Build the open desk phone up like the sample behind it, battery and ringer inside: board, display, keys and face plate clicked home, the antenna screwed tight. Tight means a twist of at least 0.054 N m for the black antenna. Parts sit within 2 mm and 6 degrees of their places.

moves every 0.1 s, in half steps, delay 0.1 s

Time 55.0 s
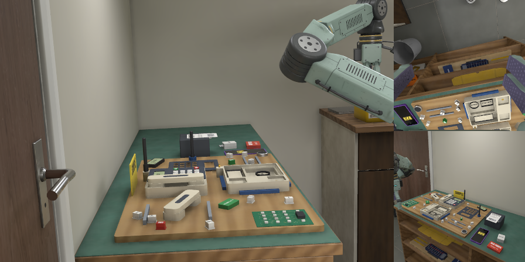C511 R626548620500600500478500402120e564516561

hold
B501499501
B502495502
B504489505
B506484507
B508479510
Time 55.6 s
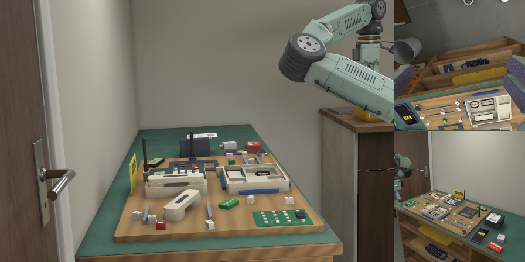C511 R624548622500600500479500402120e563516563

B509474512
B511470514
B513467516
B514464517
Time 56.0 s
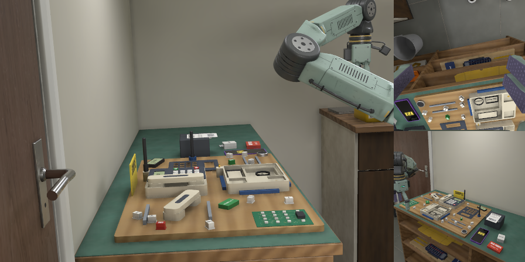C511 R620548630500600500482500402120e561516569

B515461519
B516459519
B516458520
B517457520
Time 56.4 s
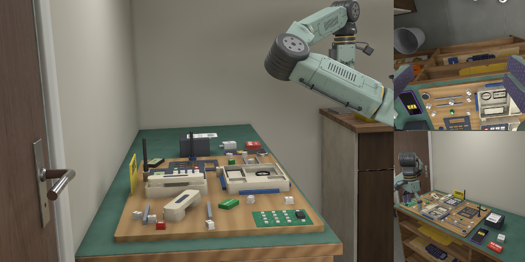C511 R612548643500600500488500401120e556516578

B517457520
B516458520
B516459520
B515461518
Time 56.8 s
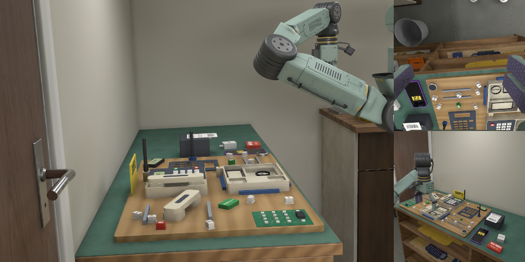C511 R601548659500600500495500400120e549516592

B514464517
B513466516
B512469515
B510474512
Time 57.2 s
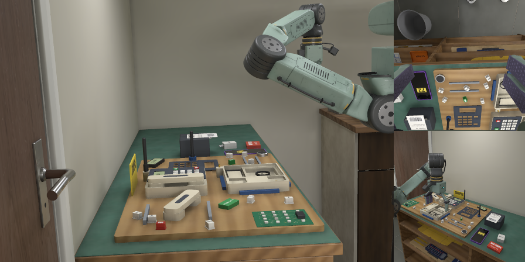C511 R593548669500600500499500400120e545516598

B508479510
B506483508
B504489506
B502494503
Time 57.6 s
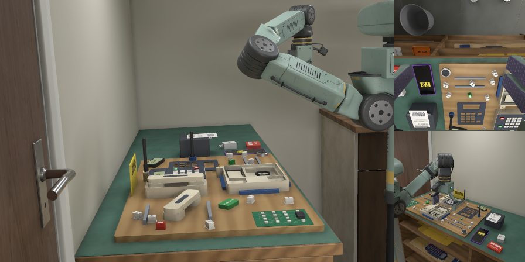C511 R587548676500600500502500400120e541516604

hold
hold
hold
hold
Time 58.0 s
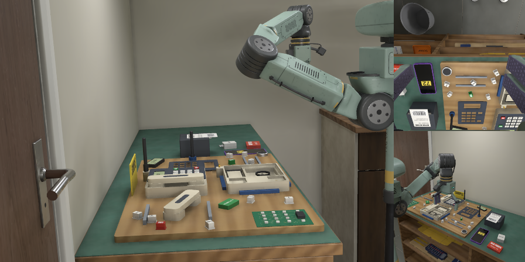C511 R586548677500600500503500400120e541516604

R490498480500500500460
R480496455500500500460
R468494424500500500460
R456494401500500500460e508526391
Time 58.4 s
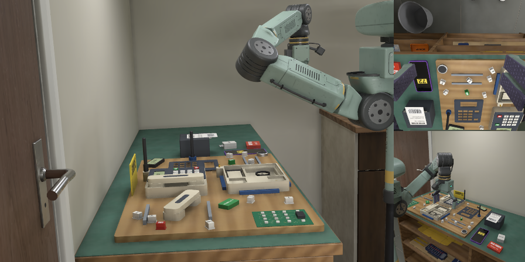C511 R583547670500600500503500400112e540518600

R449494389500500500460e529514361
R450492387498500499460e558496348
R449492384498500499460e577496349
R451492385497500501460e594494359
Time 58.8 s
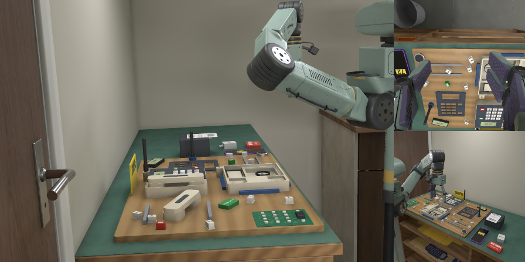C511 R571546644500600501503501400072e550522564

R449492384497500501460e612488368
R449490384498500499460e622488385
R451490385498500499462e618494406
R452492392e614492428
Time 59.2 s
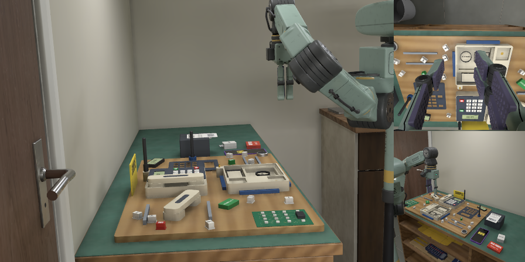C511 R562544623501600501503501400040e568521543

R461494415e584494454
R473496440e552498474
R484498468e528498487
Re511496496
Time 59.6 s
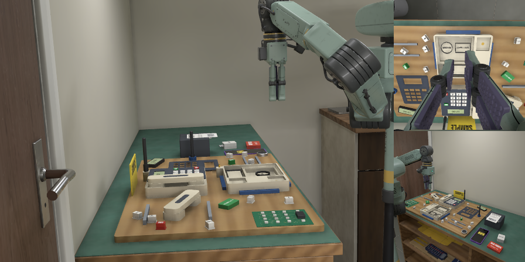C511 R554543606501600501503501400015e587521531

hold
hold
R486510482499496502529e517502493
R471522459499488502500e543496485
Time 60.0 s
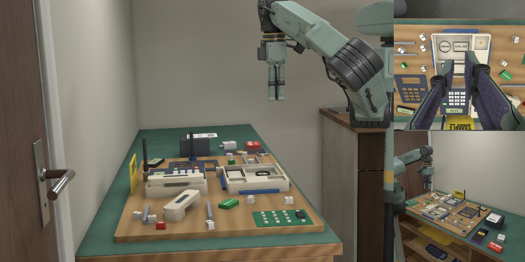C511 R554543606500600500503500400016e587520531

R451538432500476500500e549510477
R435548413500466500500e539526474
R426556405500460500500e548514479
R425556402499456502500e546500487
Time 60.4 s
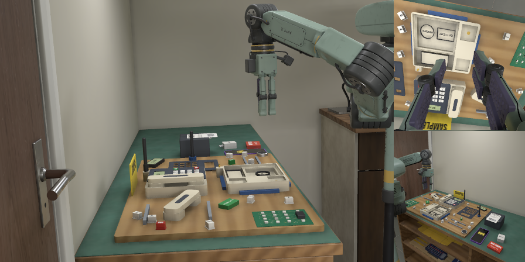C511 R540553588501600500526500403044e598523526

R427556398499452502500e529506490
R426560400499452502500
R427572403499452502500
R434580415499454502500
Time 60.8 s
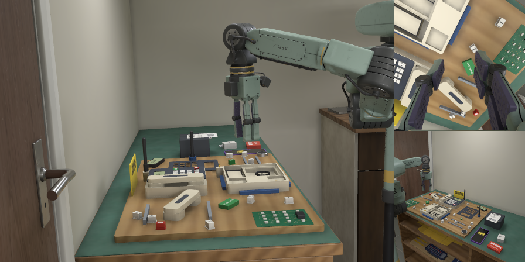C511 R526565570501600500553500415044e601525524

R443596428499456502500
R457606446496460503500
R475594468496470503500
R489568486499480502500
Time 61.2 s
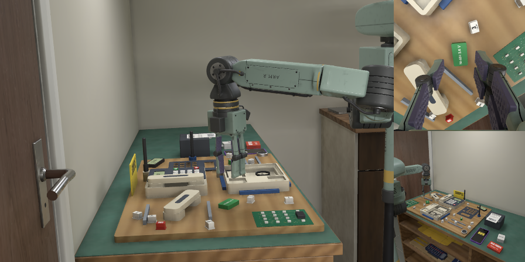C511 R516587555501600500578499437044e598535522

R497536496
hold
R499500502
hold
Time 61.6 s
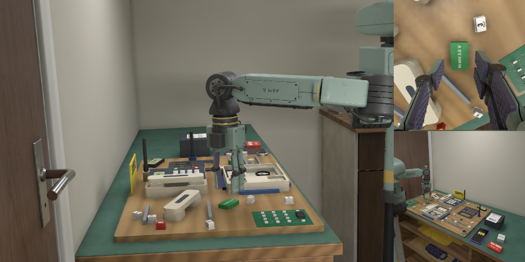C511 R515592555500600500580500440044e598537521

hold
hold
R501514498500498500500
R501528498
R501538498
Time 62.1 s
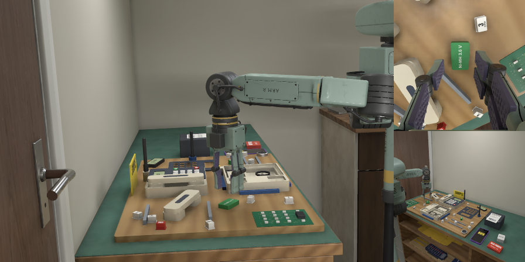C511 R515592555500600500580500440044e598538521

R500538500
R500528500
R500516500
hold
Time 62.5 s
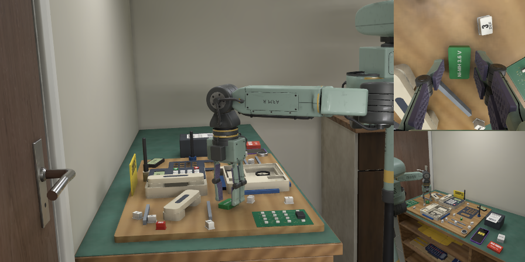C511 R515600555500600500581500441044e598542520

R500502500499500502482
hold
R500500500500500500500
hold
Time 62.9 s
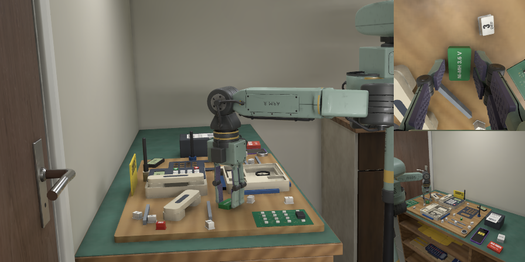C511 R515601554500600500581500441039e599542520

hold
hold
R500500500500500500492
hold
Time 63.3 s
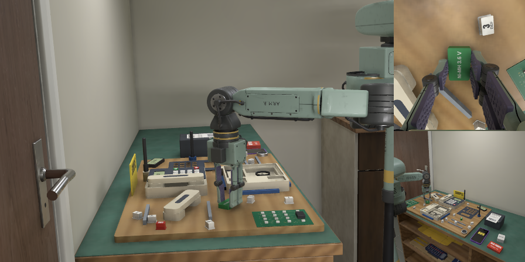C511 R515601554500600500581500441031e599542520

hold
hold
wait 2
R500490500
R501478503500498500500
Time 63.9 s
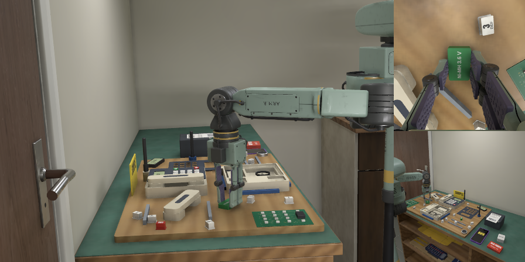C511 R515601554500600500581500441031e599542520

R508462515500494500500
R518454531500486500500
R534458559500476500500
R550468584501468498500
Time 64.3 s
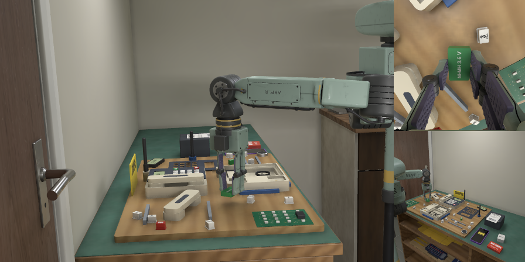C511 R518592559499600500585500447031e599538521

R558482597501464498500
R561490603501460498500e501460512
R561498603503458499500e494458517
R561502603503460499500e481482511
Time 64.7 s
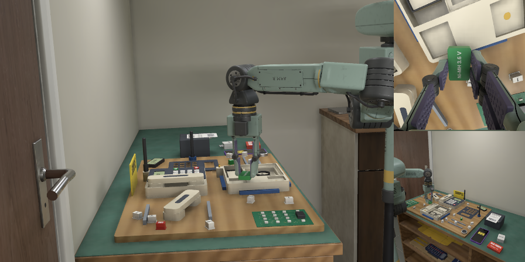C511 R531589580500600499596500472031e601530523

R558504601503464499500e464504509
R553506592501468498500e461496512
R542510574501476498500e466488515
R528510547503486499500e474504508
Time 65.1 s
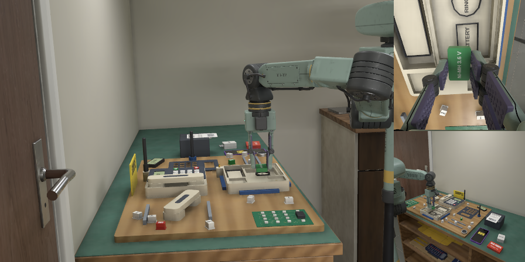C511 R543590600500600499600500498031e595526526

R514506522503492499500e485514499
hold
R499500502
hold
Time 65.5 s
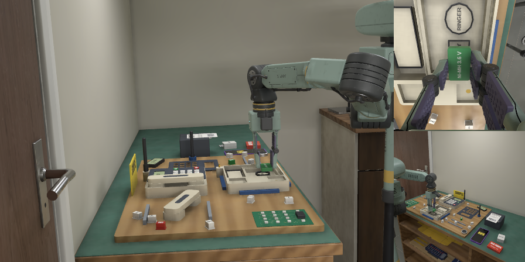C511 R545591604500600500600500503031e591527527

R498502499
R499508497497500496500
R500514496495502493500
R499520497492502489500
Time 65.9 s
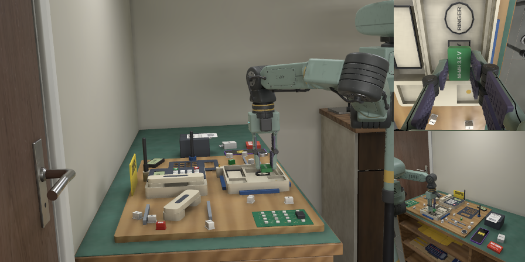C511 R545593604503600498600497502031e589527527

R499520502492500489500
R499518502495500491500
R500514500496500494500
R500510500
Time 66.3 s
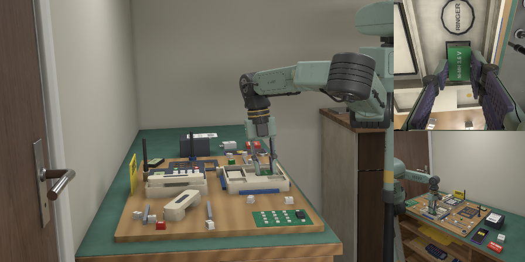C511 R545597604510599494599490502031e584527530

R499508502
R496504503
R496500503
R496500503
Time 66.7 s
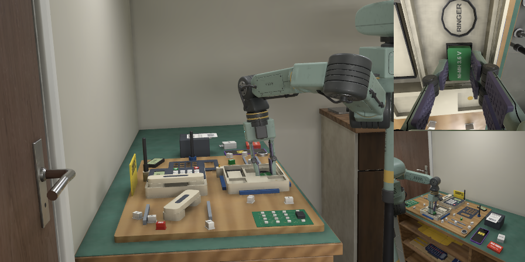C511 R545598604510599493599490502031e583527530

R496500503502500501500
R497502501504500506500
R500504500507500512500
R501504498508500515500
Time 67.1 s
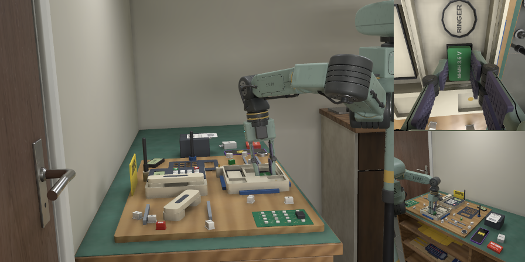C511 R545598605508600495600492502031e583527530

R501504498509500513500
R501504498505500509500
R501502498503500504500
R501500498
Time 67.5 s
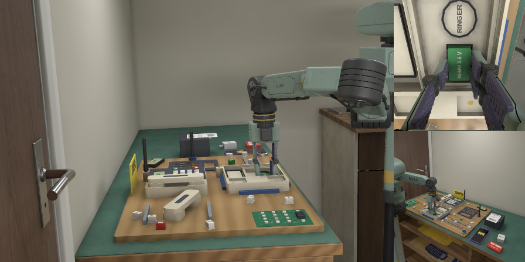C511 R545599604500600499600500502031e589530526

hold
hold
R500502500
R500504500500500500510
R500502500500500500507
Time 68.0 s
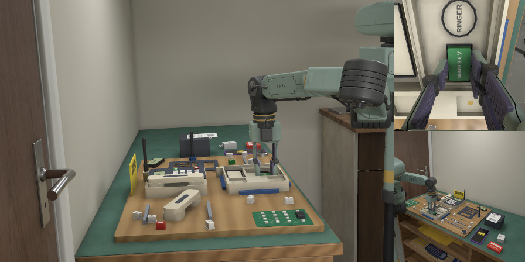C511 R545599604500600500600500502031e590530526

R500500500
hold
hold
hold
R500492500
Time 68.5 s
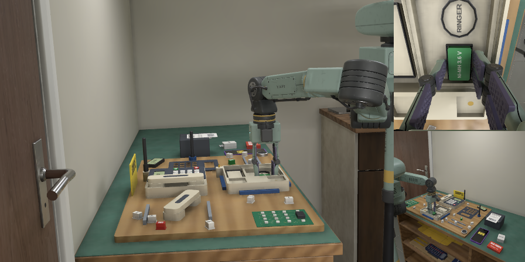C511 R545599604500600500600500502038e590530526

R500484500
R500474500
R500468504500500500513
R502464532
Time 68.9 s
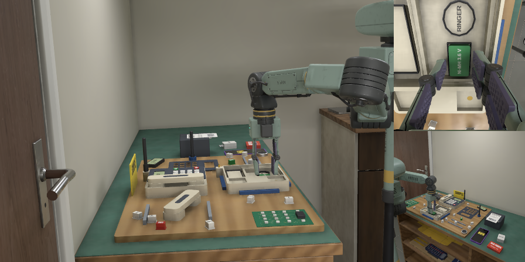C511 R545594604500600500600500502040e591528526

R505466567e435498529
R507476601e400498552
R508486622e378500574
R511494634e371500593
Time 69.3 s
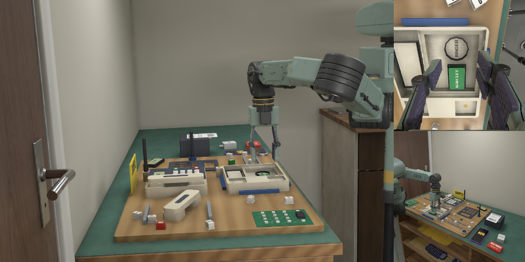C511 R547589621500600500600500502051e579527533

R511498630e385498605
R509500633e388512617
R510502631e405510623
R511502634
